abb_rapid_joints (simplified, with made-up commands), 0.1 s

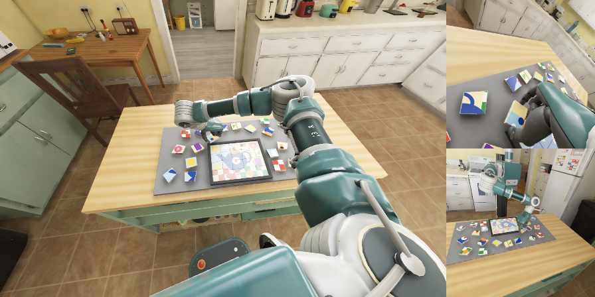R joints 86 27 -105 91 -118 101 -41, 566 -129 51, 0 1 -100, 29 -96 -1, 30, tips 15 16 124, 15 77 125, 6 45 63, -10 42 57, -22 41 51. Torso joints 659. Base. Camera 123 -27 580, 55 -19 -81, -33 -94 0
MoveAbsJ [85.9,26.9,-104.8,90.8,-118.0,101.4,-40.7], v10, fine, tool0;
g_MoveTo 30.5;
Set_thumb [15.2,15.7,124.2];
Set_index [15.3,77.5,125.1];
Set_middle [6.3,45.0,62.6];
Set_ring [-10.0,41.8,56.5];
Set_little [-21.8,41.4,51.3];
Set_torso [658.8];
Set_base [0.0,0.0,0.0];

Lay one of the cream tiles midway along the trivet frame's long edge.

MoveAbsJ [88.9,32.0,-109.1,94.5,-109.3,103.5,-27.7], v400, fine, tool0;
g_MoveTo 15.5;
Set_thumb [15.1,24.0,123.4];
Set_index [16.0,69.1,124.3];
Set_middle [6.3,44.5,62.8];
Set_ring [-10.1,41.9,56.4];
Set_little [-21.1,40.7,51.9];
Set_base [0.1,0.0,0.0];
